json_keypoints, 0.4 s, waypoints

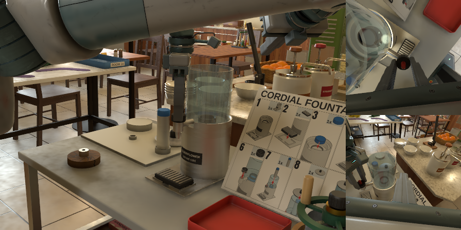R 683 -279 1184, 50 71 -50, 82 -57 0, 0. L 565 -106 1001, 0 0 -100, -78 -63 0, 37. Base. Camera -161 -775 1290, 69 66 -28, 70 -72 3
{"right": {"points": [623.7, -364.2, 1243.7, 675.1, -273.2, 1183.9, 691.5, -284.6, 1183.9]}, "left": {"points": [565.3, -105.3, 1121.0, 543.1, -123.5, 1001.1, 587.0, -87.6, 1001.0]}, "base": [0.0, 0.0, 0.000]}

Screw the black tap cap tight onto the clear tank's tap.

{"right": {"points": [622.9, -363.8, 1244.2, 675.0, -273.6, 1183.9, 691.3, -285.2, 1183.9]}, "left": {"points": [565.2, -105.8, 1121.4, 543.5, -115.6, 1001.5, 586.1, -96.0, 1001.4]}, "base": [-0.3, 0.5, 0.000]}
